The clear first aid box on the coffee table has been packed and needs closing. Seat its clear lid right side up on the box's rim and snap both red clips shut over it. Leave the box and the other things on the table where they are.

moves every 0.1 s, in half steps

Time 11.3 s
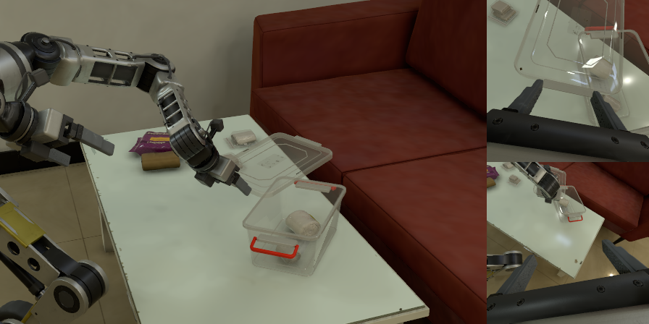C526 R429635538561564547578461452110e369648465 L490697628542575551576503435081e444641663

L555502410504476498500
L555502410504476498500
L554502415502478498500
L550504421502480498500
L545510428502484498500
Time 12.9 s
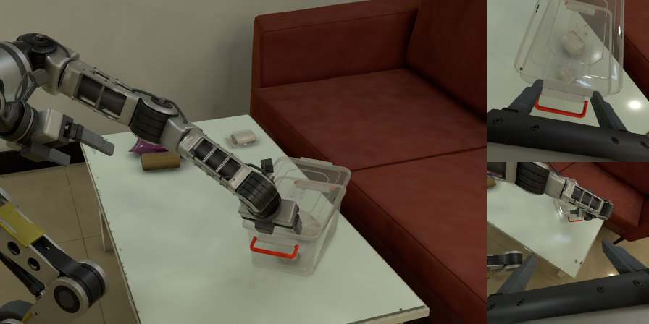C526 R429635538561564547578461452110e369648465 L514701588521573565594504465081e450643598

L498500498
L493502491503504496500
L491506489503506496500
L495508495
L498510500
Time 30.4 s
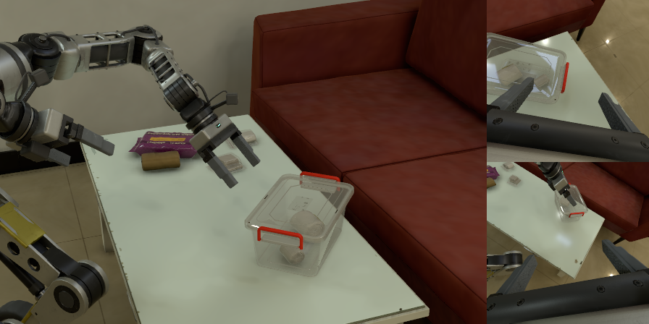C526 R429635538561564547578461452110e369648465 L497674596562573470460496408110e436626678

hold
hold
hold
hold
hold
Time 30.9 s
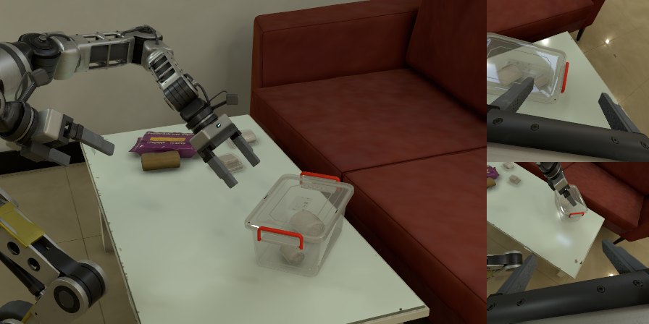C526 R429635538561564547578461452110e369648465 L497674596561573470460496408110e436626678

hold
hold
hold
hold
hold
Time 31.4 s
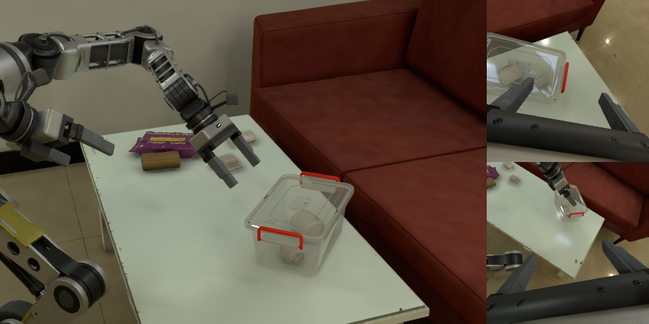C526 R429635538561564547578461452110e369648465 L497674596561573470460496408110e436626678

done
